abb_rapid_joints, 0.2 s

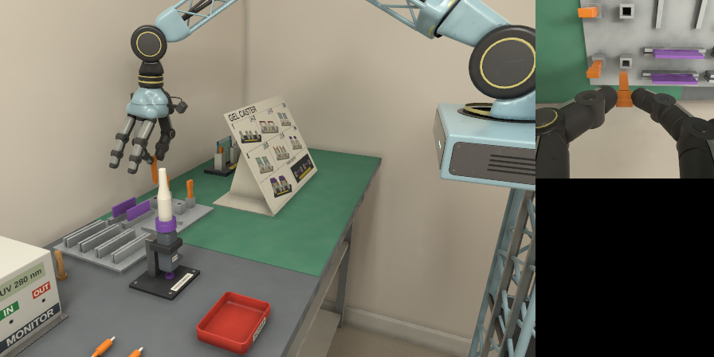R joints 17 57 39 82 -42 54 -48, 849 85 161, 5 -2 -100, 14 99 -1, 13, tips 0 -20 176, 30 105 171, 0 17 178, -30 105 171. Torso joints 648. Base. Camera 245 932 468, 30 -89 -34, -94 -33 3
MoveAbsJ [16.9,56.6,38.9,82.1,-42.4,53.6,-48.0], vmax, fine, tool0;
g_MoveTo 13.1;
Set_thumb [0.0,-19.6,175.5];
Set_index [30.3,105.4,170.9];
Set_middle [0.0,16.7,178.1];
Set_ring [-30.3,105.0,171.4];
Set_torso [647.6];
Set_base [0.0,0.0,0.0];

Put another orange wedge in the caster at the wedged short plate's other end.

MoveAbsJ [20.0,54.3,39.9,82.5,-40.7,55.6,-51.3], vmax, fine, tool0;
g_MoveTo 0.3;
Set_thumb [0.0,-12.0,172.8];
Set_index [30.3,97.4,174.9];
Set_middle [0.0,5.6,173.5];
Set_ring [-30.3,98.8,175.3];
